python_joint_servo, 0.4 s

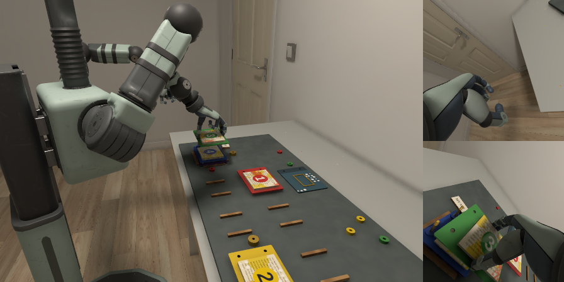R joints 140 0 59 118 69 -5 43, 445 -46 120, 2 0 -100, 92 -39 1, 75, tips 13 -6 104, 20 81 105, 6 82 105, -8 36 47. L joints 152 62 33 111 58 5 -39, 502 371 135, 0 0 -100, -99 -17 0, 17, tips 14 -19 90, 14 -60 91, 6 -36 63, -8 -34 56. Torso joints 629. Base. Camera -79 -769 469, 54 74 -39, 80 -60 -2
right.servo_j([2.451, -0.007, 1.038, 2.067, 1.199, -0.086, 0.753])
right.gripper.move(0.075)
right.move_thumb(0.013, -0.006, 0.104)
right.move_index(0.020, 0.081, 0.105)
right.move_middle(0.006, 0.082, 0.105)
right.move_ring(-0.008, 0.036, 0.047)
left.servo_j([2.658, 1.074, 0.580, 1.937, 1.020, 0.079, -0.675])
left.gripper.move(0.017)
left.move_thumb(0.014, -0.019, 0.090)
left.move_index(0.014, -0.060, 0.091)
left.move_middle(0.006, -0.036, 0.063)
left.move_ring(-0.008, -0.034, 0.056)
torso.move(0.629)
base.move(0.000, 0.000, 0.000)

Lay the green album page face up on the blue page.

right.servo_j([2.421, -0.096, 1.028, 1.964, 1.206, -0.114, 0.726])
right.gripper.move(0.060)
right.move_thumb(0.013, 0.016, 0.106)
right.move_index(0.019, 0.070, 0.106)
right.move_middle(0.005, 0.072, 0.105)
left.servo_j([2.658, 1.075, 0.580, 1.936, 1.020, 0.079, -0.676])
left.gripper.move(0.018)
left.move_thumb(0.014, -0.018, 0.090)
